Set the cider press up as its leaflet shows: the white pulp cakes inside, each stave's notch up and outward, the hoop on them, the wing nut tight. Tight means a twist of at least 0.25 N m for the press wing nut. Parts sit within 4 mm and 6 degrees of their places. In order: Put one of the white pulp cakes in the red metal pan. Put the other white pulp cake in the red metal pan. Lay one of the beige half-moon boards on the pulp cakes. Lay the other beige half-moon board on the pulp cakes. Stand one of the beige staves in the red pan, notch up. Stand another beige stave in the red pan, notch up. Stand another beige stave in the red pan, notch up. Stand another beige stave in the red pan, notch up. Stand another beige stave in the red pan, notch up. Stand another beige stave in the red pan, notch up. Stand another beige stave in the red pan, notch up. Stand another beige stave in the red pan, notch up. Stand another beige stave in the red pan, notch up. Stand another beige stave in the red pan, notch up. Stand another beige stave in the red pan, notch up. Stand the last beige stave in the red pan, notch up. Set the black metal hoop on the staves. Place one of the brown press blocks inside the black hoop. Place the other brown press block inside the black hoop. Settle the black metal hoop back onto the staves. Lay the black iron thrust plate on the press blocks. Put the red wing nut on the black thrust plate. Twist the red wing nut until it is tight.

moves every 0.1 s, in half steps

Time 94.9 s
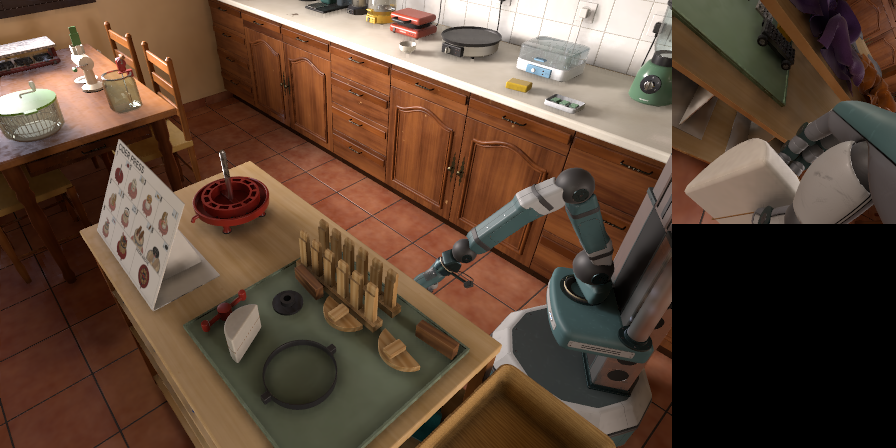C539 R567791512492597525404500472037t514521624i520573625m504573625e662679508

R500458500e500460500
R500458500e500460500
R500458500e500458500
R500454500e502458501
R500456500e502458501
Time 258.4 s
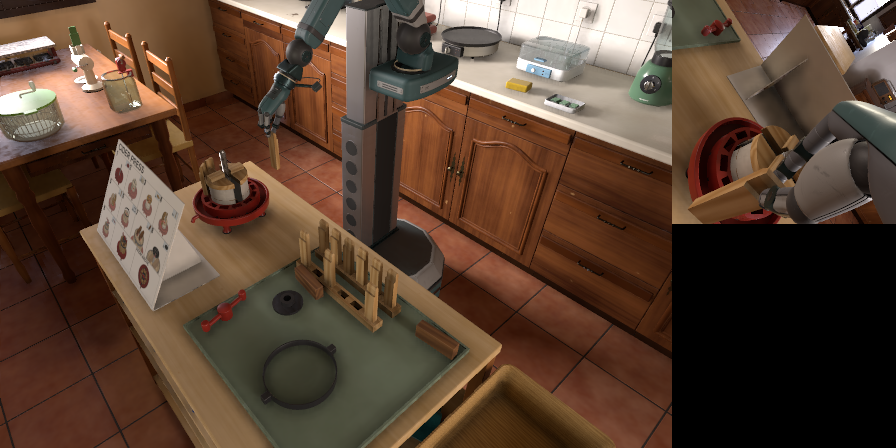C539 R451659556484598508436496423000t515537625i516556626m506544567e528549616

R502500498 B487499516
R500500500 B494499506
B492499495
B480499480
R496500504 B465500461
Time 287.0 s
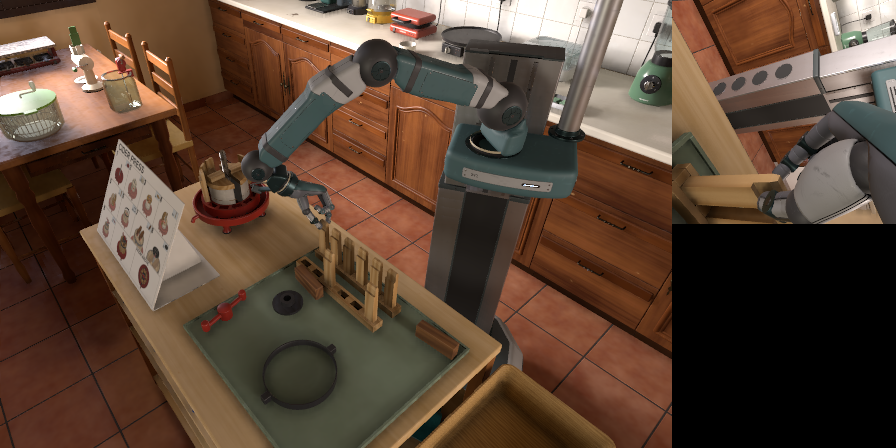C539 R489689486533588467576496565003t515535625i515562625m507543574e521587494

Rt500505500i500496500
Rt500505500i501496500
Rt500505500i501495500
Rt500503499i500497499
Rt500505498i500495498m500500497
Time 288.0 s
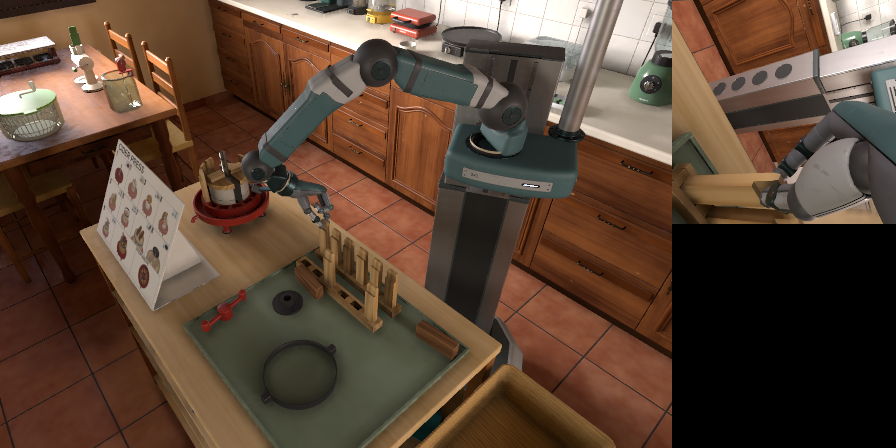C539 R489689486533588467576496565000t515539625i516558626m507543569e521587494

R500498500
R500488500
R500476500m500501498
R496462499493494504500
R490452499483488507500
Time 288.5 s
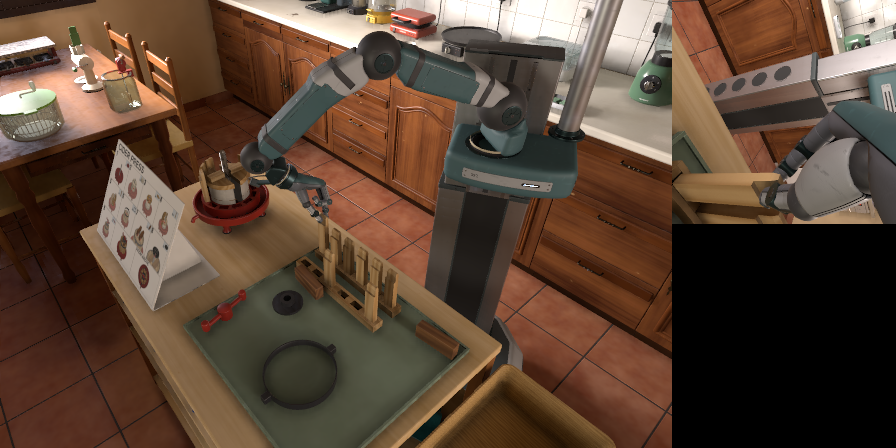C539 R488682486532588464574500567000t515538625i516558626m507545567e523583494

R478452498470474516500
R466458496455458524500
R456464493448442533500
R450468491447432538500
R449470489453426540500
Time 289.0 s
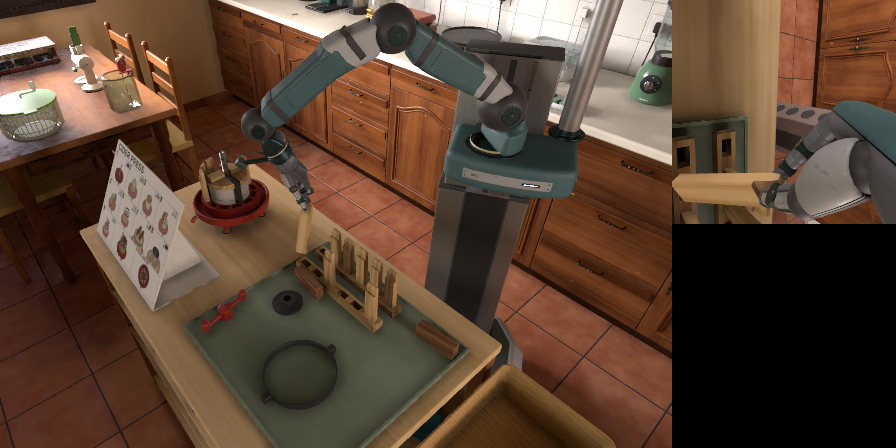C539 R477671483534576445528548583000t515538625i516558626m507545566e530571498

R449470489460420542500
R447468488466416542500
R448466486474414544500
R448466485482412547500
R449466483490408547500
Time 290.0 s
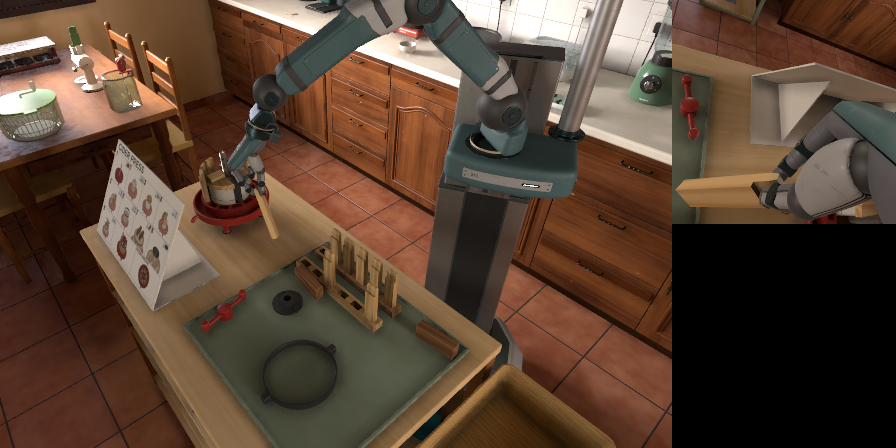C539 R450654476521598501403521486000t515538625i516558626m507545566e543556497

R460470480532416553500
R462472480536424553500
R466474481538434549500
R475482484532452539500
R484490489521470527500
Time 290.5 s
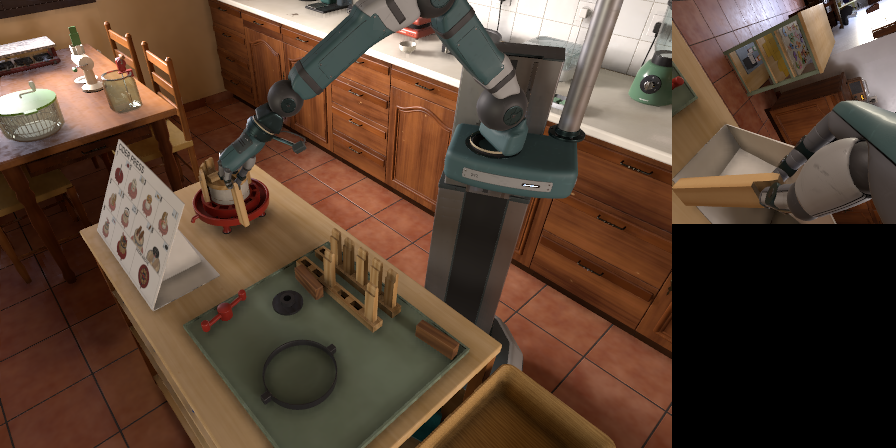C539 R439647473469590530425496434000t515538625i516558626m507545566e547553496

R493494496511486514500
hold
R500500500
R500502500500500500500
hold
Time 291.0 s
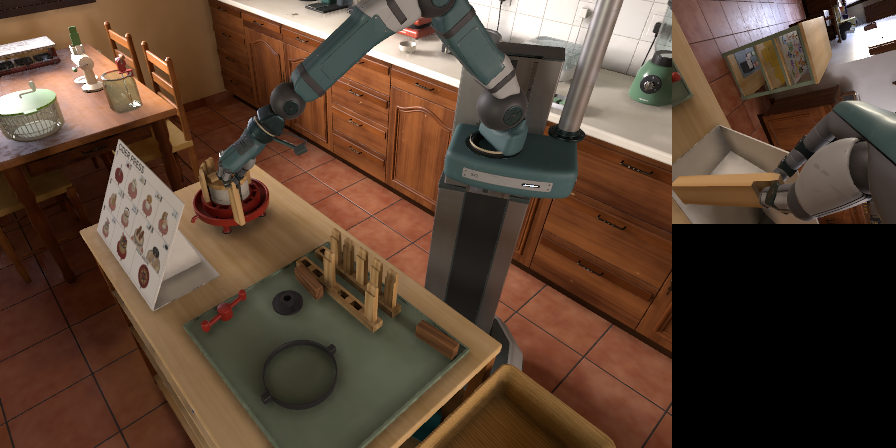C539 R438647473465588531428496431000t515538625i516558626m507545566e548552495

B497500503
B492500509
B485500517
B479500524
R502498501 B474499530
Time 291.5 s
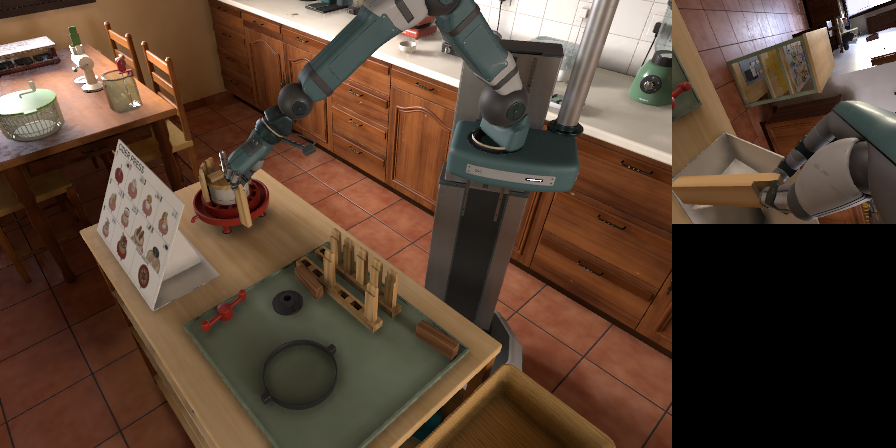C539 R443647470463588529432496427000t515538625i516558626m507545566e551553498

B469499537
R501498498 B463499541
B457498547
B453498554
R502500501 B448497558
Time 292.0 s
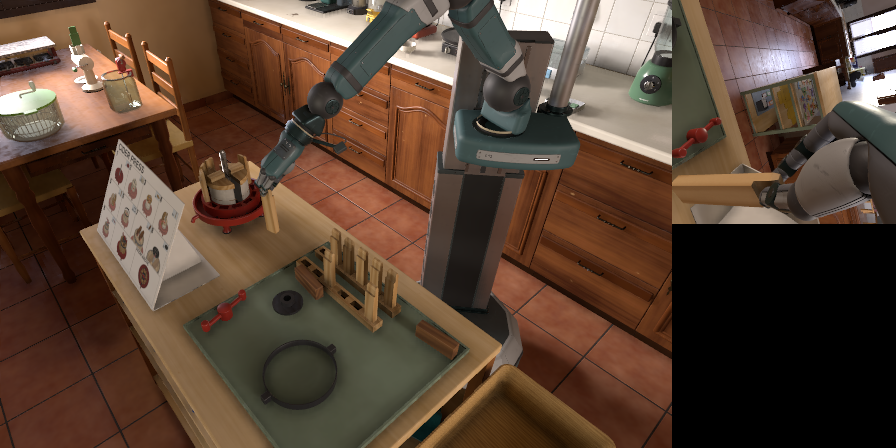C539 R462646464459588522446496416000t515538625i516558626m507545566e562552510

R501500498 B444497562
B441496566
B438496570
B434495573
B432495576
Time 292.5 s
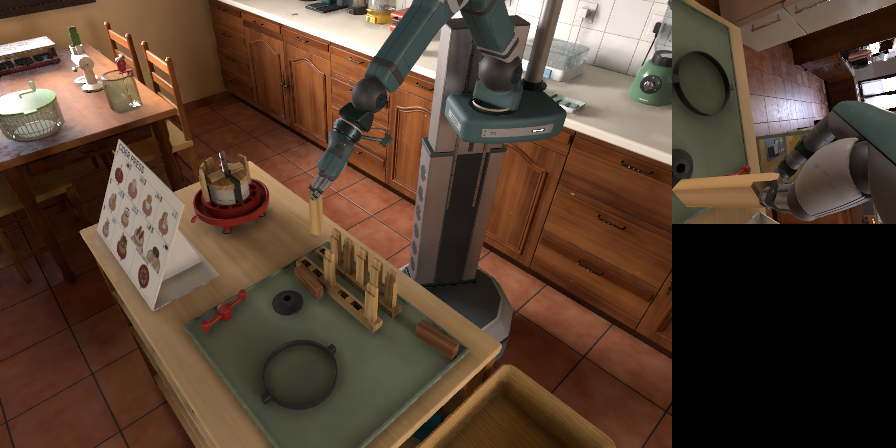C539 R491646460454588510470496405000t515538625i516558626m507545566e575552531

R501500501500498500500 B430495578
B429495579
R499500498500500500500 B428494581
B427494581
B427494580
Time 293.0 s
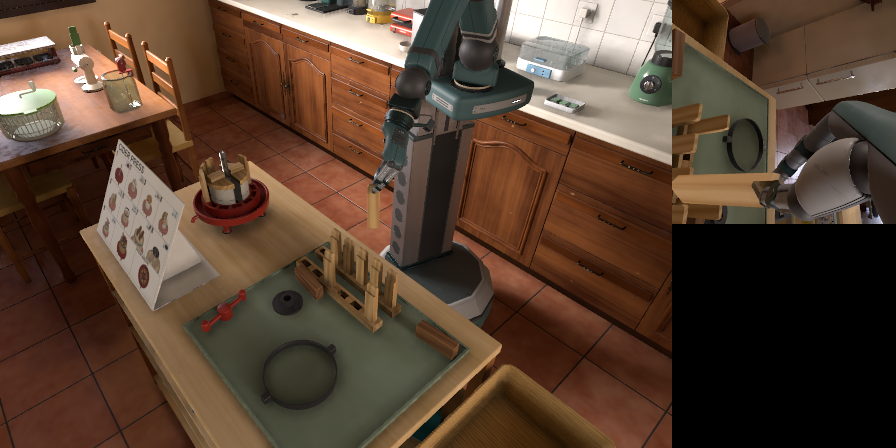C539 R524646467453588496501496400000t515538625i516558626m507545566e582552560

B428494579
B429494578
B430495576
B433495574
B436495573
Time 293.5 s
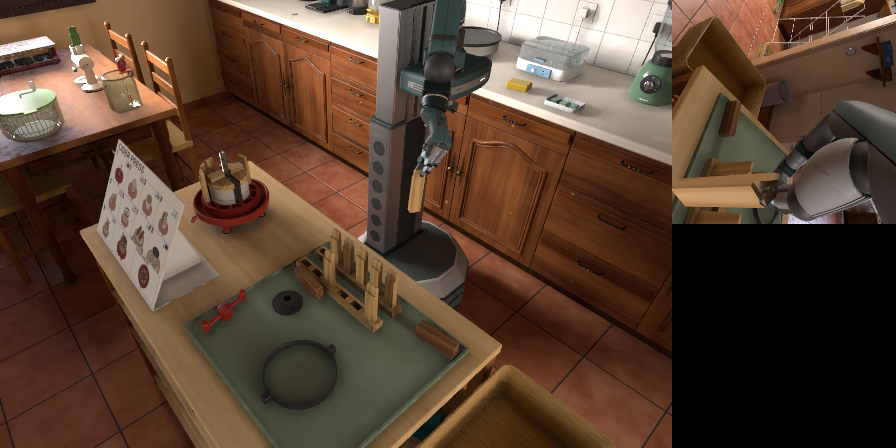C539 R552646483457588482531496405000t515538625i516558626m507545566e580552589

B438495570
B441496564
R498500500 B445496559
B449496556
B454497551
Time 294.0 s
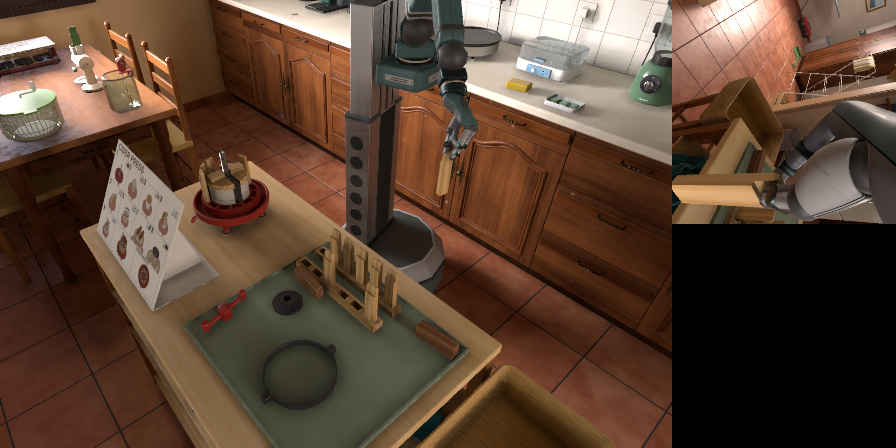C539 R572646501462588472553496415000t515538625i516558626m507545566e572552611

B459497543
B464498538
R500500498 B469498531
B475498524
R500502500 B481499517
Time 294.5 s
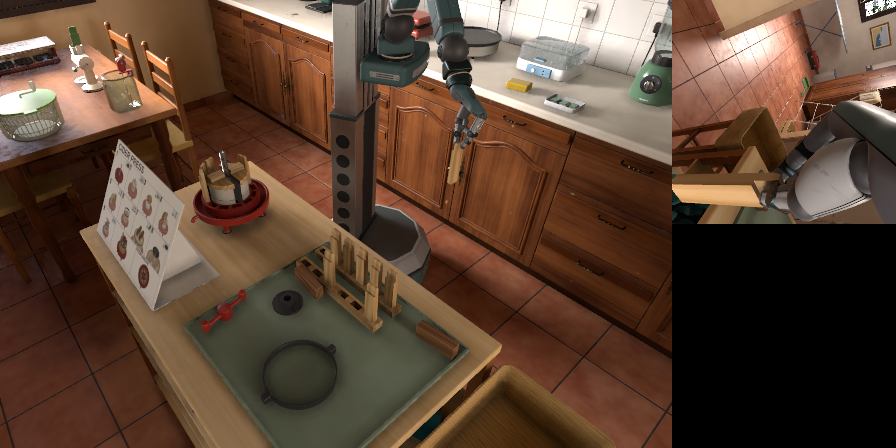C539 R580646513466588467564496423000t515538625i516558626m507545566e565552624

R498502500 B487499510
B493499506
B497499502
B494499500
B487499498
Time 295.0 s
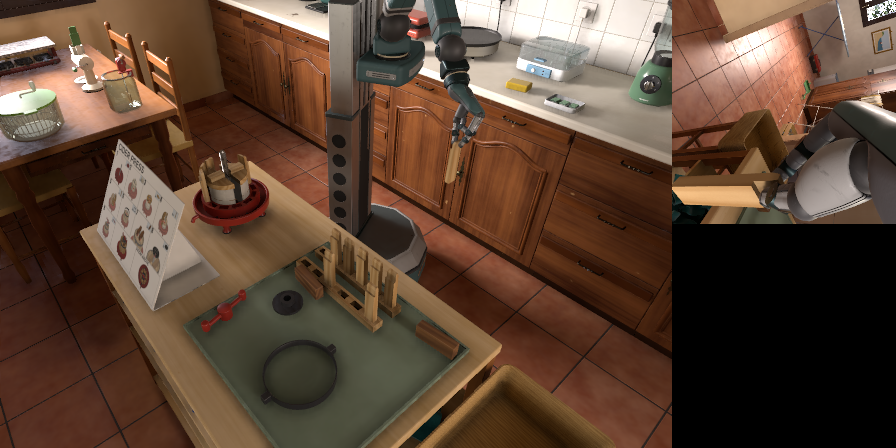C539 R579647516467588466566496425000t515538625i516558626m507545566e561552626

B480499493
B472500487
B465500482
B458500480
R498498501 B453501478
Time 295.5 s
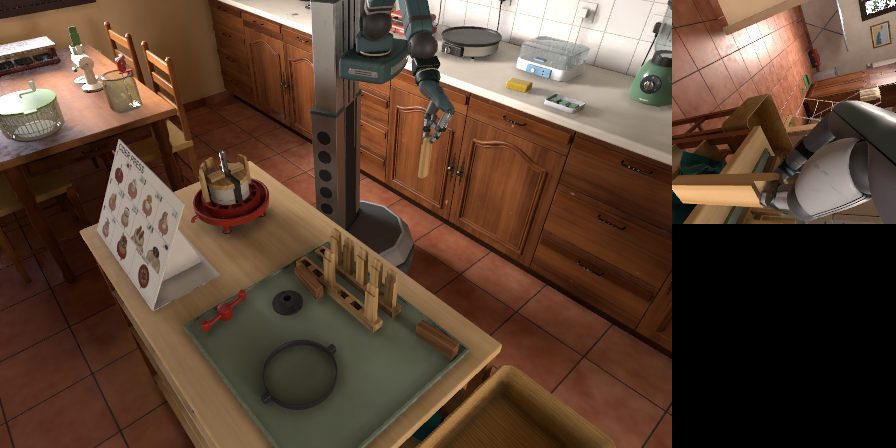C539 R558647523466588467564496423000t515538625i516558626m507545566e546552633

B447502475
B442502475
B437502476
B434503475
B432503475
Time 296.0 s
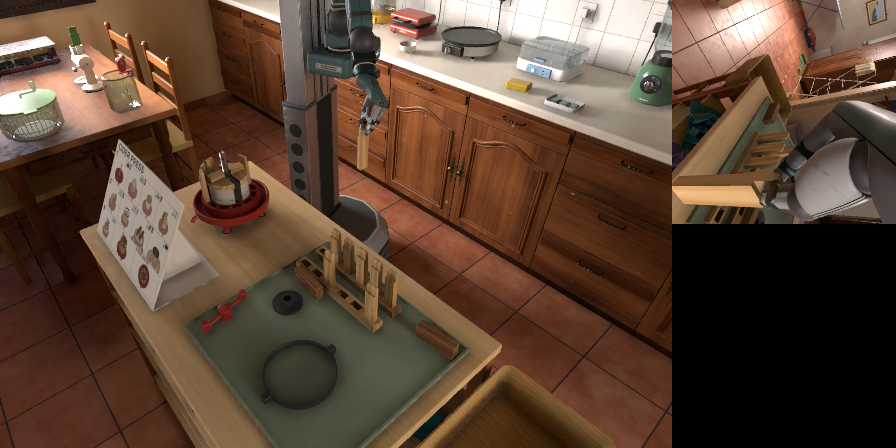C539 R514646536464588470557496418000t515538625i516558626m507545566e512552646

B430503478
B429503479
R498498502 B429503479
B430503481
B431503483
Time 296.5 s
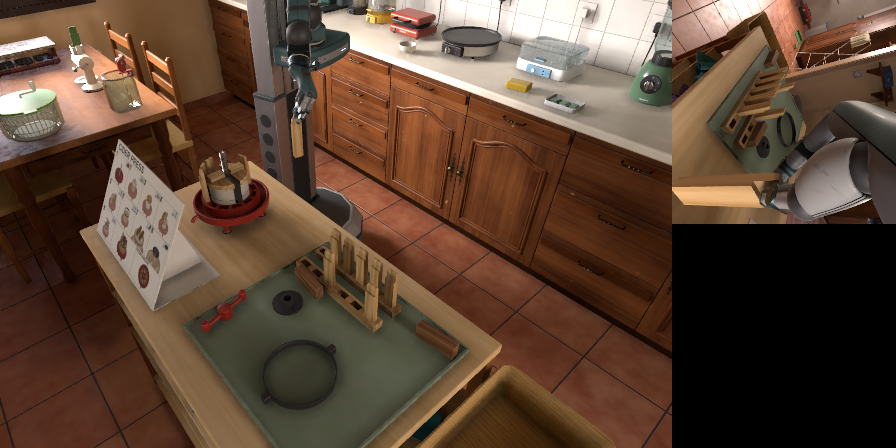C539 R467646556461588473550496414000t515538625i516558626m507545566e474552666

R502500500 B434503484
B437502485
B442502488
B446502488
B451502489
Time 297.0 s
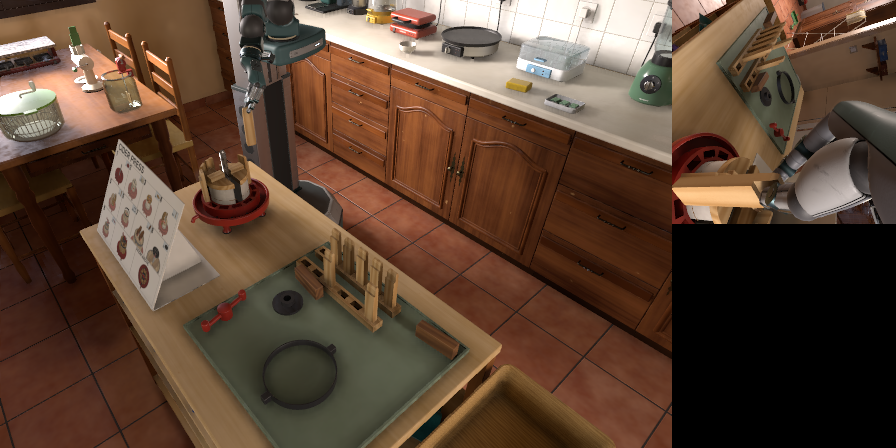C539 R431647575460588475545496411000t515538625i516558626m507545566e443553685

B457502491
B464501493
B471501495
B478501496
B485501498
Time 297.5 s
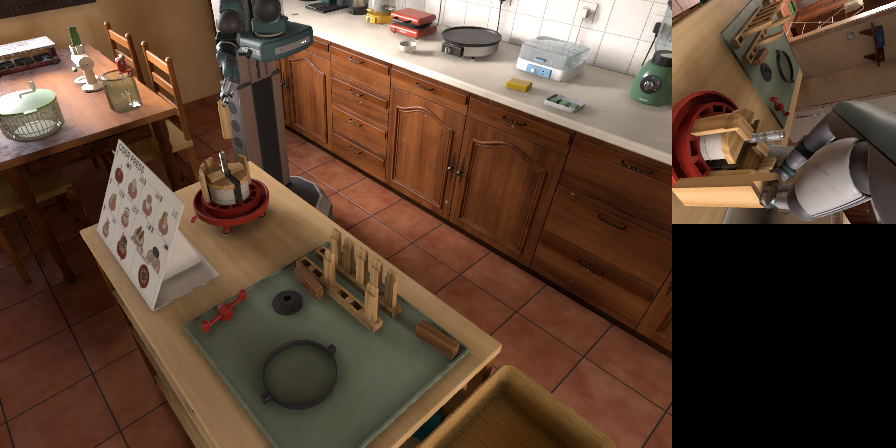C539 R412646586459588477542496409000t515538625i516558626m507545566e427553696

B493501500
hold
R502500498
hold
hold
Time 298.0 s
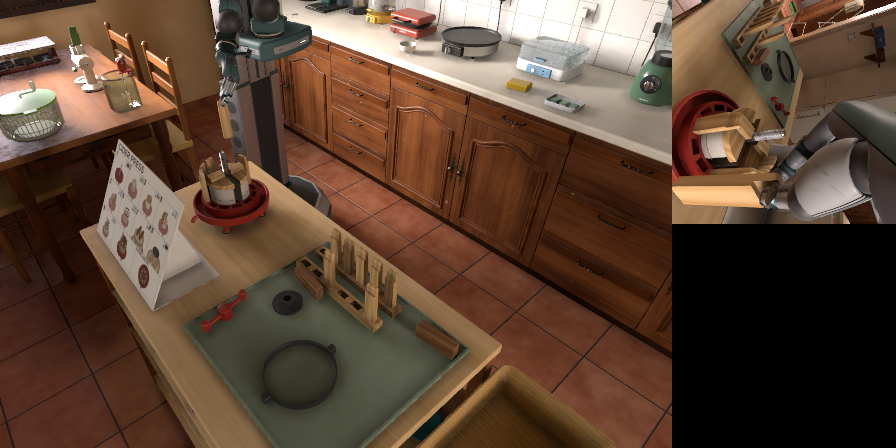C539 R412646586459588476543496410000t515538625i516558626m507545566e426553698

hold
hold
hold
R496510486 B500500500
R491522468
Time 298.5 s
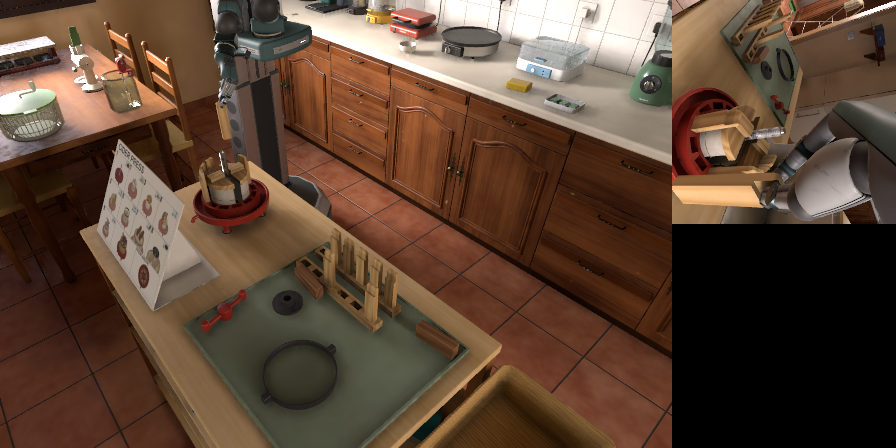C539 R411648584459588477542496409000t515538625i516558626m507545566e425553696

R486540446498500500500
R484552429498500502500
R485554420
R491550422498500500500
R500542436
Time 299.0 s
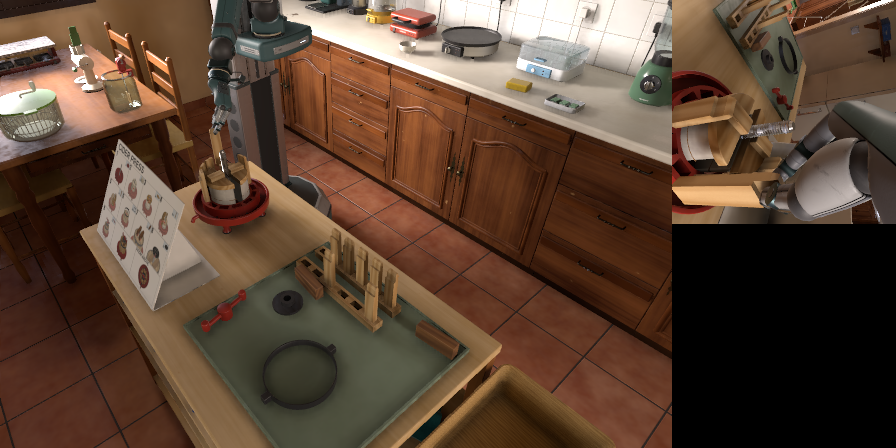C539 R408661565458588477542496409000t515538625i516558626m507545566e423571681

R508534454
R511528468
R509526480498500500500
R508520490498500500500
R504512496
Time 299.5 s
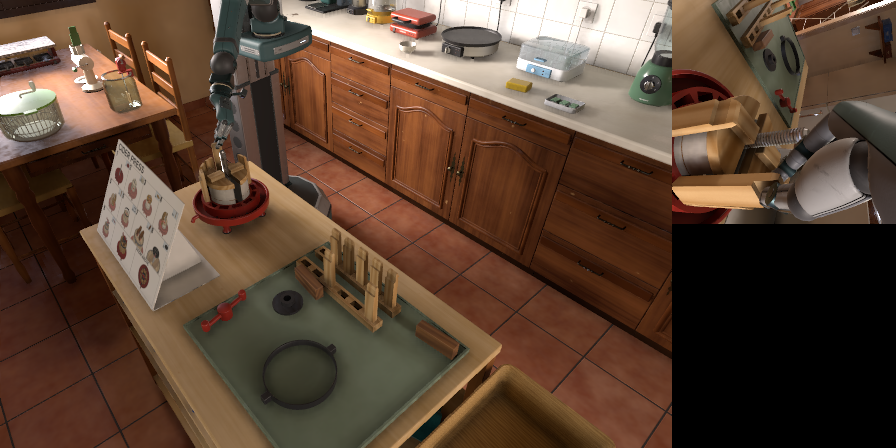C539 R410668558459588476543495410000t515538625i516558626m507545566e423581674

R502506498498500500500
hold
hold
hold
R502500500
R504504500
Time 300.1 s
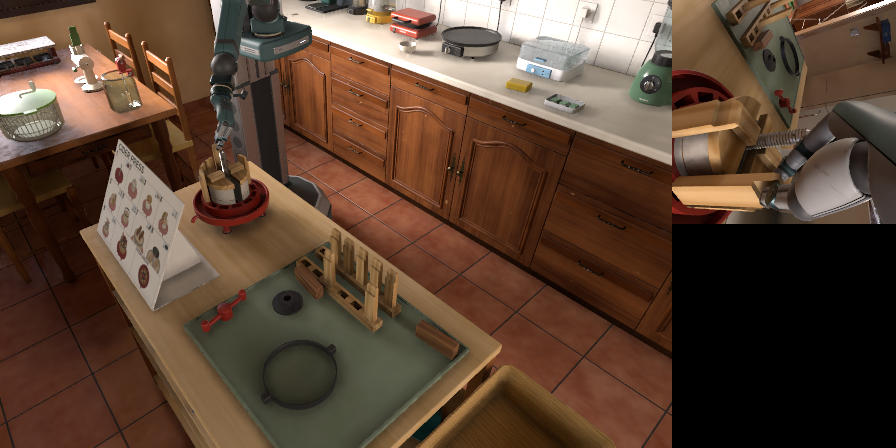C539 R410669558459588475543494410000t515538625i516558626m507545566e424582674

R504508500500498502500
R502510500
R500510500
R500510500
R498510500
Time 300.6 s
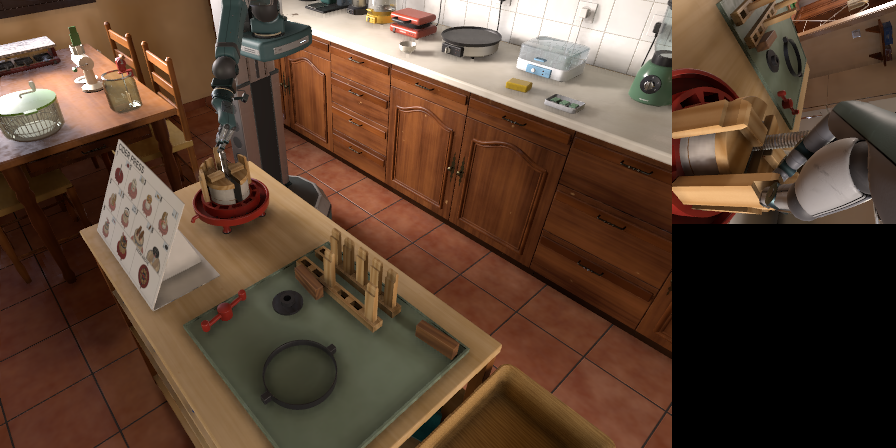C539 R410671558459587474543494410000t515538625i516558626m507545566e424583673

R498510500
R498512500
R500512500
R500510500
R500510500
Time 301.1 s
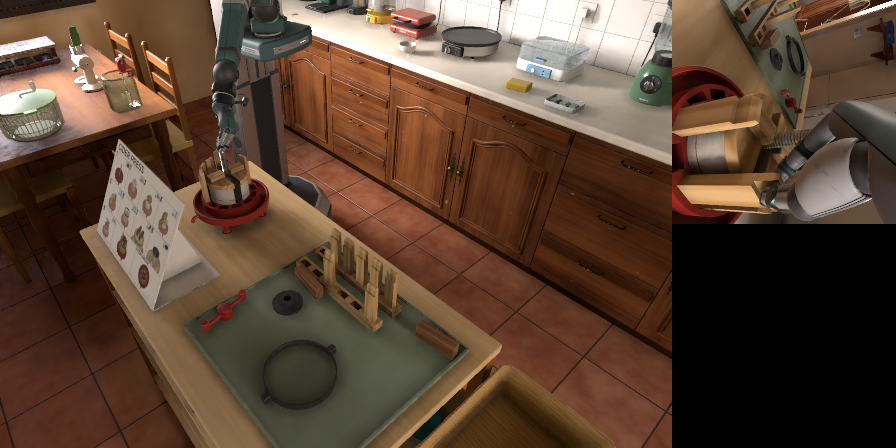C539 R410674558459587475543494410000t515538625i516558626m507545566e423585672

R500510500
R500512500
R500512502
R500510502
R500506500
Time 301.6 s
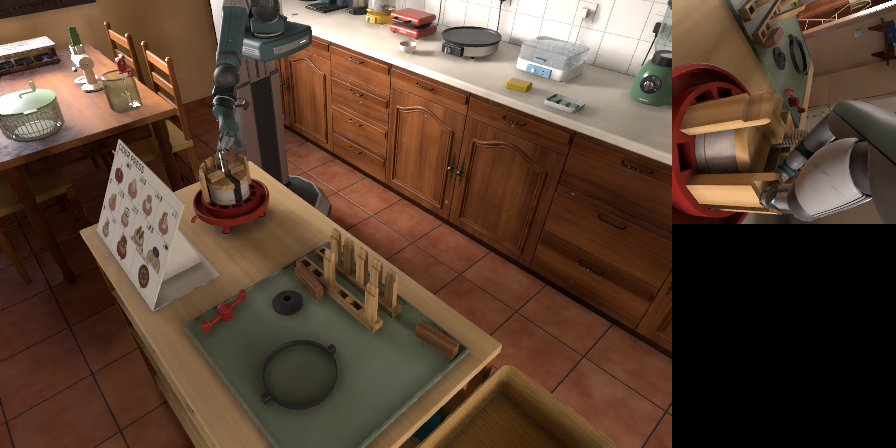C539 R410678558459587475543494410000t515538625i516558626m507545566e423587672

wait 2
Rt500506498i501494498
Rt500502499i500498499
Rt500499500i500501500
Rt500497500i500503500
Rt500495500i499505500
Rt500492499i499507499m500499503
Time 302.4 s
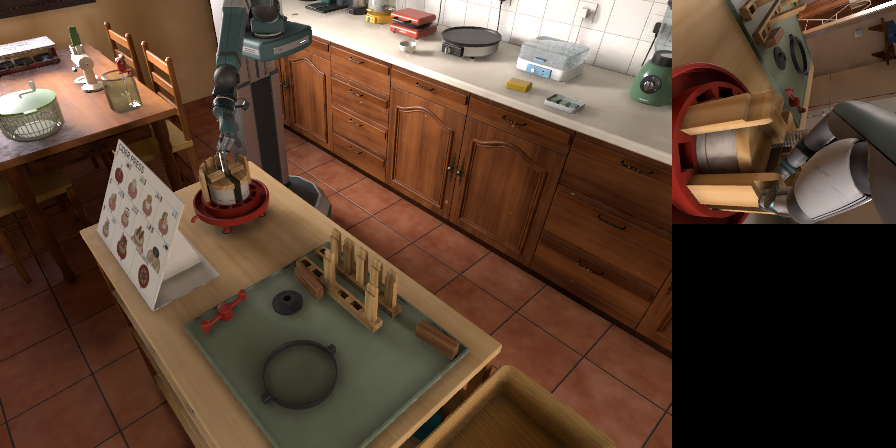C539 R410678558459587475543494410003t515535625i516561626m507545566e423587672

Rt500495500i500503500m500499505
Rt500498500i500500499m500499505
Ri500498500
R500486500m499500502
R500468500m499500502
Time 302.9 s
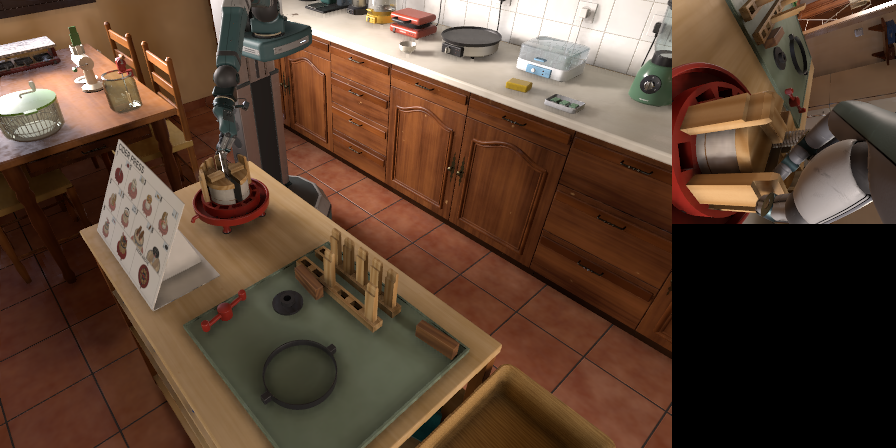C539 R410677558459587475543494410008t515531625i515563625m507543572e423586672

R500460502m500500502
R500462502
R500474500
hold
hold
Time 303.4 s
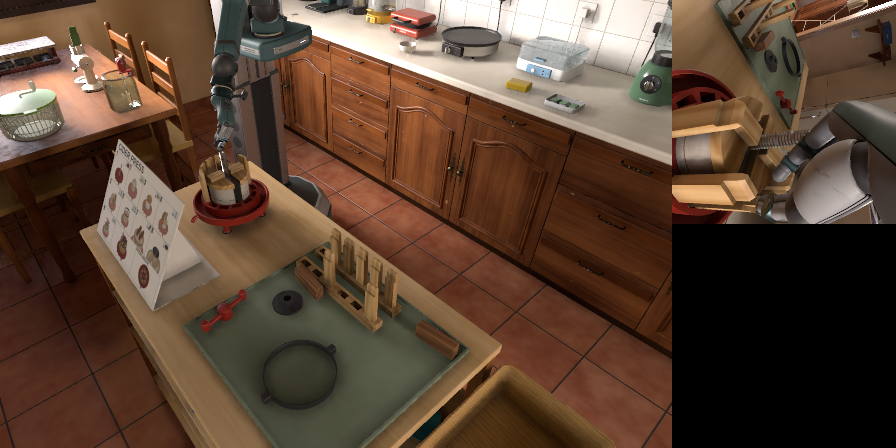C539 R410669558459587475543494410007t515531625i515563626m507543574e424582674

hold
R487502520500502500500t500496500i500504500
R473504545500506500500
R457506577500508498500
R443508604500512500500
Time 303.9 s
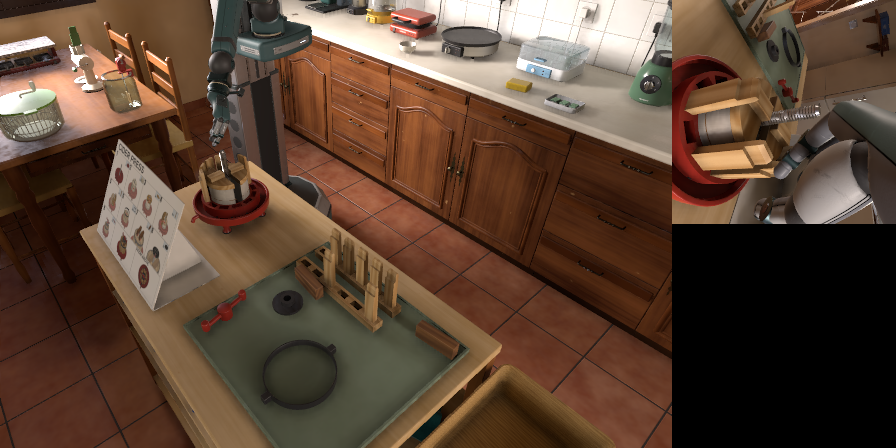C539 R403670570458587476539494408013t515527625i515566626m507543574e421575678

R438508622500514500500
R440510630500514500500
R444512634502514500500
R450512634502514500500
R456512630502514500500
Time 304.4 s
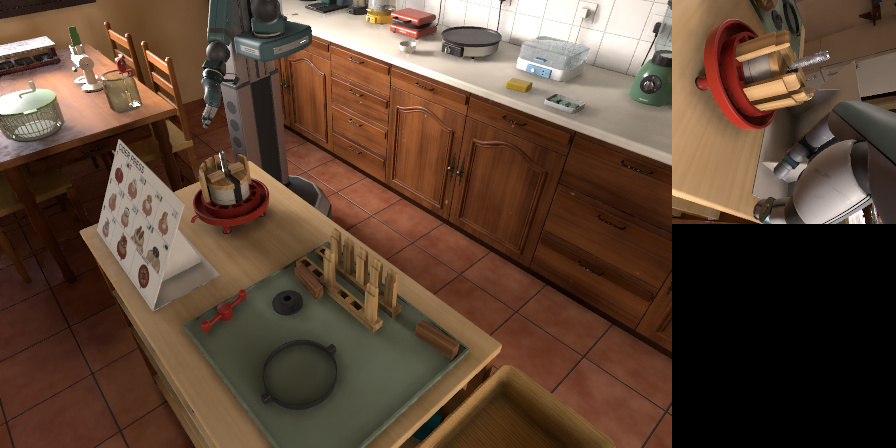C539 R389673606455587481527493404013t515527625i515567626m507543574e416558693

R462510621502512500500
R473508593502510500500
R482506561502506500500
R489504530
hold
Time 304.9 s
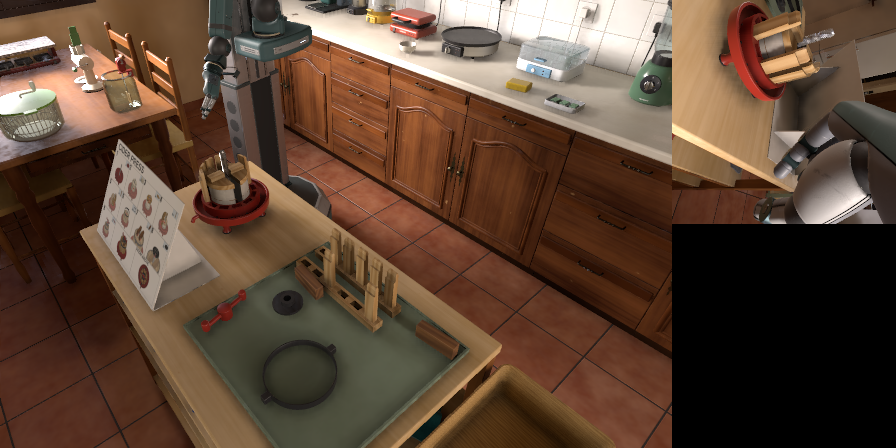C539 R385675624454587484521493402013t515527625i515567626m507543574e414552701

R496500502
hold
R498500500500500500500
hold
B501500500
B504500499
B509500498
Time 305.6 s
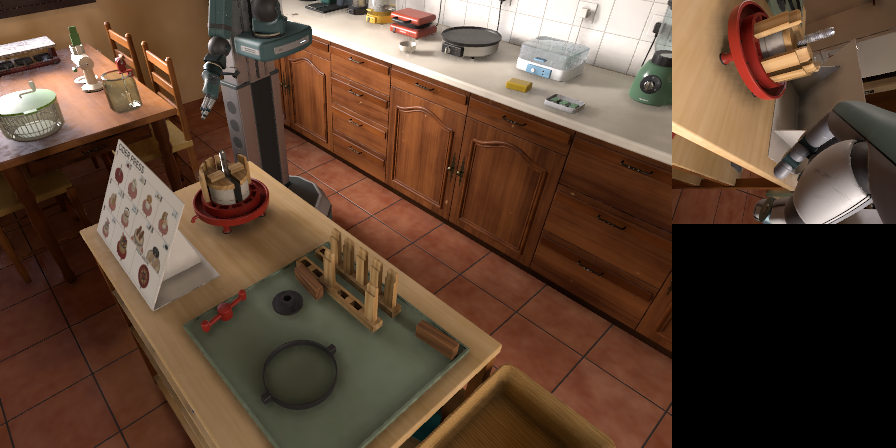C539 R385675624454587485520494402013t515527625i515567626m507543574e414552700

B515500497
B519500496
B524500495
B528500494
B533500493
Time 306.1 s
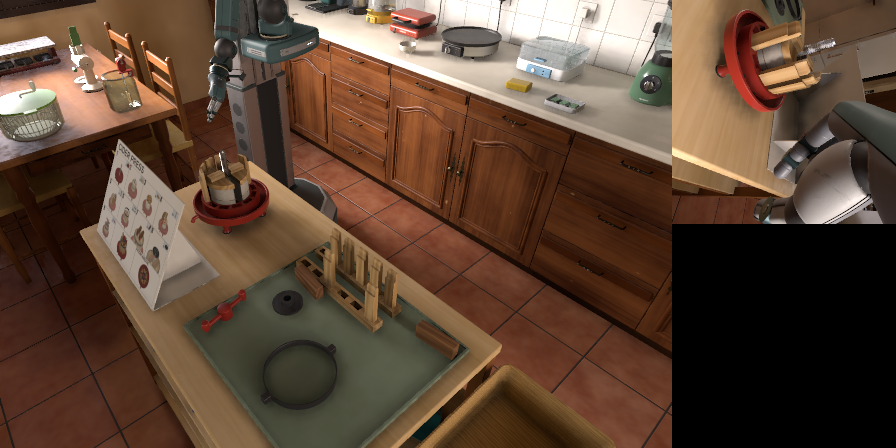C539 R392675617454587485519494402013t515527625i515567626m507543574e422552693

B537500493
B542500493
B546499492
B549499491
B552499493
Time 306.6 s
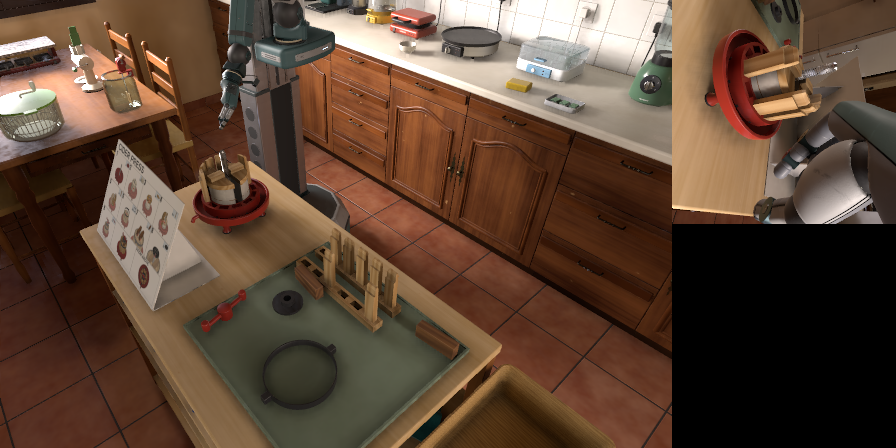C539 R405675602453587487516494402013t515527625i515567626m507543574e438552678

B556500493
B559499492
B562499489
B565499490
B567499491
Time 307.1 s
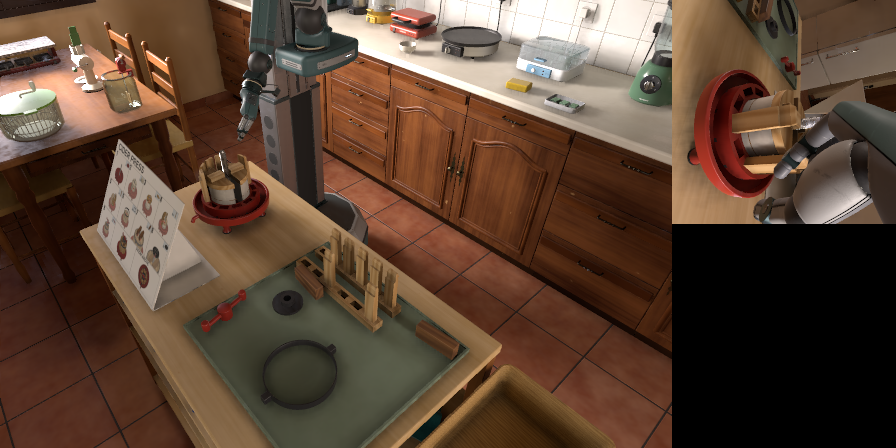C539 R424675581453587488513494401013t515527625i515567626m507543574e460552655

B569499490
B571499490
B572499489
B573499489
B574499489
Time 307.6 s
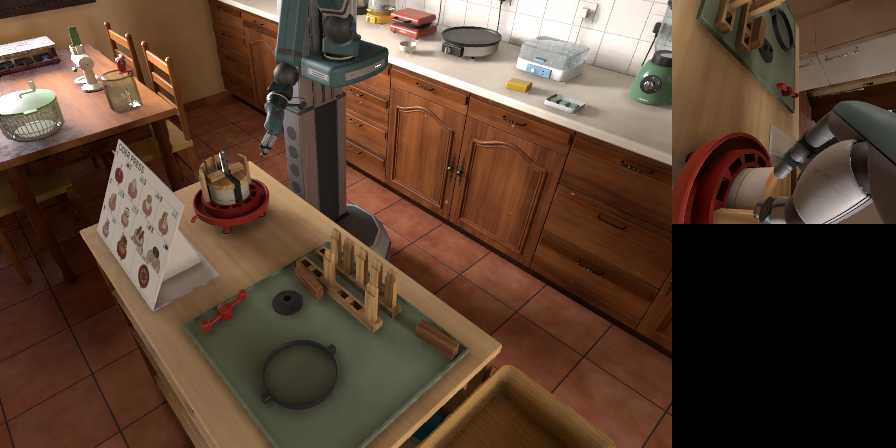C539 R446675555452587490509494401013t515527625i515567626m507543574e484552628

B574499489
B574499489
B574499489
B574499489
B573499489
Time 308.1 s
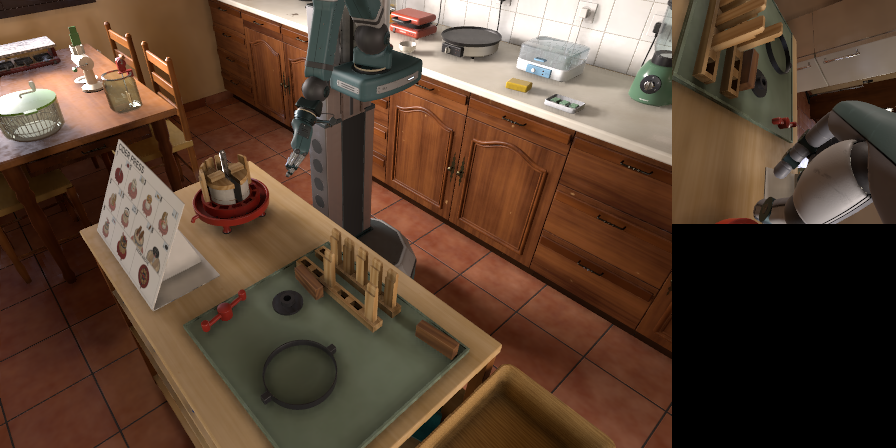C539 R467675527452587493504494400013t515527625i515567626m507543574e509552598

B571500489
B570500490
B568499488
B566499488
B564500491
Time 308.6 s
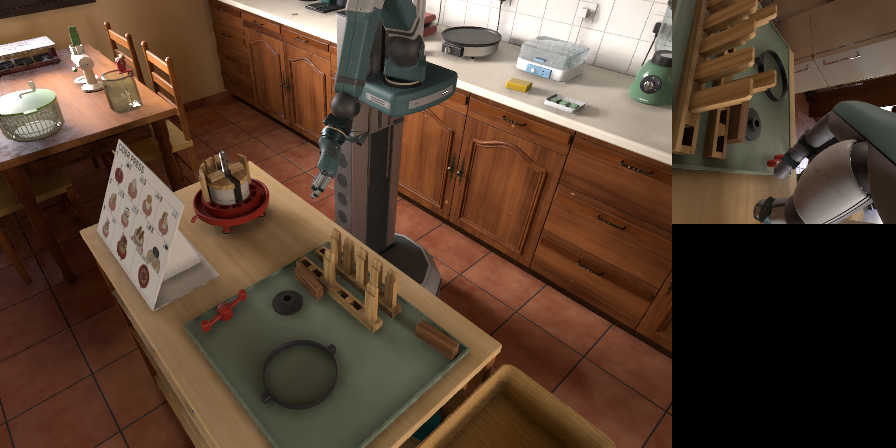C539 R486675500451587495500494400013t515527625i515567626m507543574e530552569

B561500492
B558499490
B555499490
B551500492
B547500494
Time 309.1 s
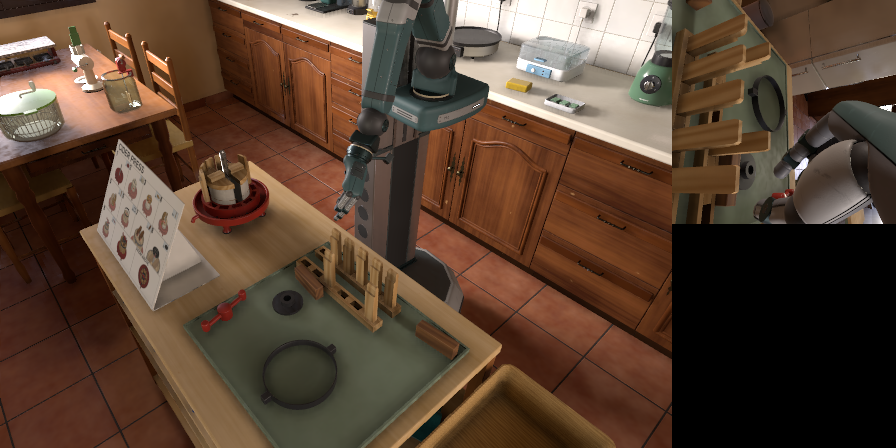C539 R501675477451587496497494400013t515527625i515567626m507543574e548552544

B544500493
B540500493
B535500494
B531500494
B526500495
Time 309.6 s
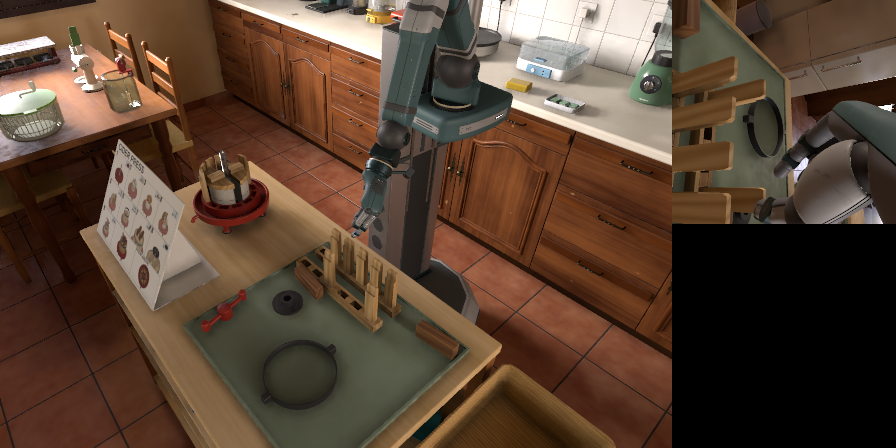C539 R510675461451587497494494400013t515527625i515567626m507543574e558552528

B522500496
B517500497
B512500498
B507500499
B504500499
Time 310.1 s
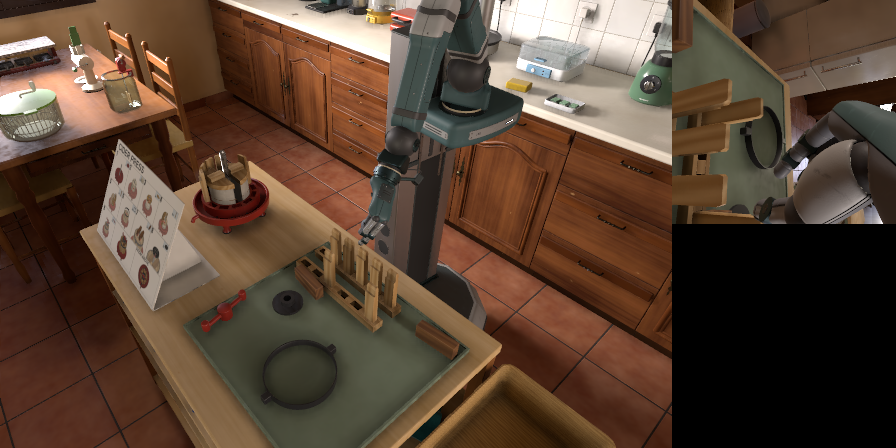C539 R514675455451587498493494400013t515527625i515567626m507543574e563552521

B510500496
B523500489
B537499482
B548499476
B555498474
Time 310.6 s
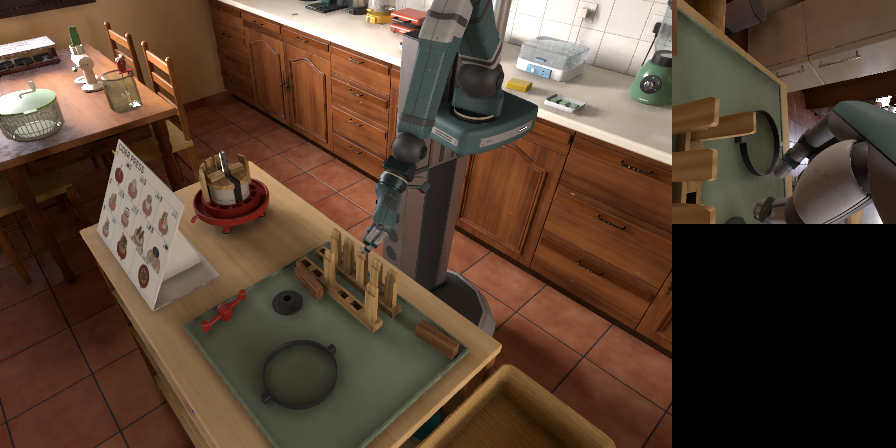C539 R516675446451587500488494401013t515527625i515567626m507543574e568552509

R498500501 B557498472
B555498474
B549499477
B538499482
B524499489
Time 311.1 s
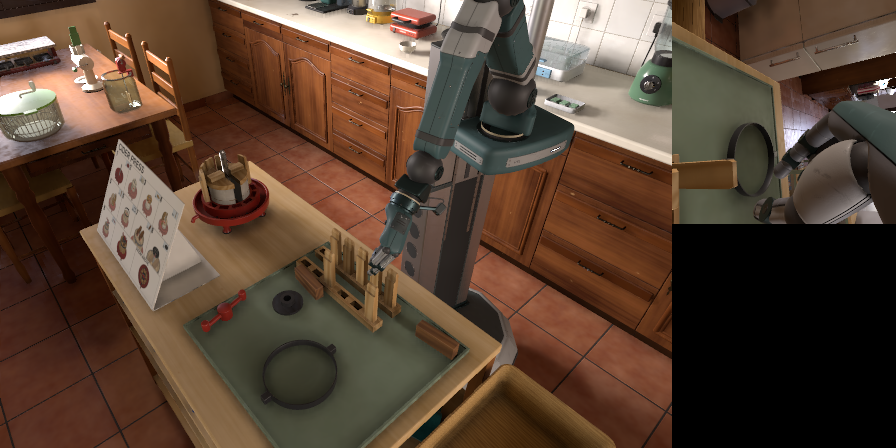C539 R518675429451587505479494402013t515527625i515567626m507543574e576552488

R499498503
hold
hold
hold
hold
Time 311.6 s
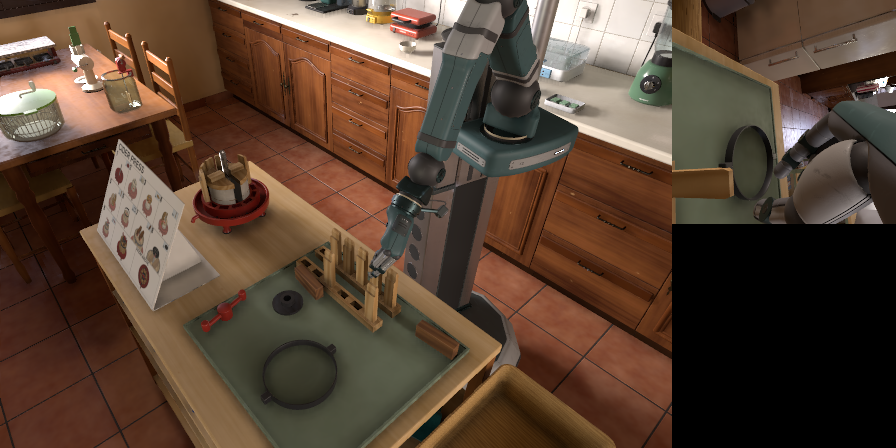C539 R518675428452587505478494403013t515527625i515567626m507543574e577552486

hold
R499500503
hold
hold
R500500500499502498500
